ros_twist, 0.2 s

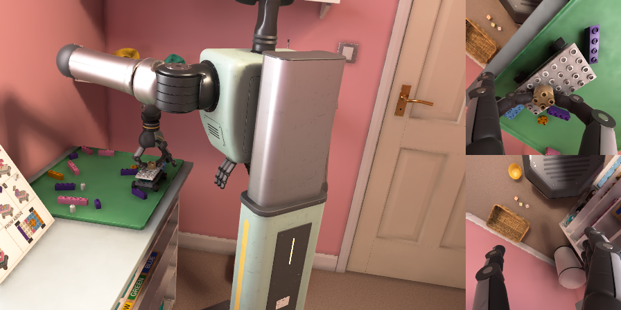R 348 -157 8, 0 0 -100, 0 100 0, 126, tips 0 -75 145, 23 74 147, 0 74 147, -23 74 147. L 456 152 70, 1 -2 -100, -8 100 -2, 30, tips 0 25 128, 23 -84 143, 0 -23 130, -23 -79 145. Base. Camera -818 646 716, 76 -51 -39, -52 -85 9

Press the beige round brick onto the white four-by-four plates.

right_twist: {linear: {x: 0.000, y: 0.000, z: 0.000}, angular: {x: 0.00, y: 0.00, z: 0.00}}
right_gripper: {position: 0.126}
right_thumb: {thumb_x: 0.000, thumb_y: 0.000, thumb_z: 0.000}
right_index: {index_x: 0.000, index_y: 0.000, index_z: 0.000}
right_middle: {middle_x: 0.000, middle_y: 0.000, middle_z: 0.000}
right_ring: {ring_x: 0.000, ring_y: 0.000, ring_z: 0.000}
left_twist: {linear: {x: 0.004, y: 0.002, z: 0.074}, angular: {x: 0.00, y: 0.00, z: 0.00}}
left_gripper: {position: 0.037}
left_thumb: {thumb_x: 0.000, thumb_y: 0.019, thumb_z: 0.000}
left_index: {index_x: 0.000, index_y: -0.012, index_z: -0.011}
left_middle: {middle_x: 0.000, middle_y: -0.018, middle_z: 0.000}
left_ring: {ring_x: 0.000, ring_y: -0.015, ring_z: -0.005}
cmd_vel: {linear: {x: 0.000, y: 0.000}, angular: {z: 0.00}}
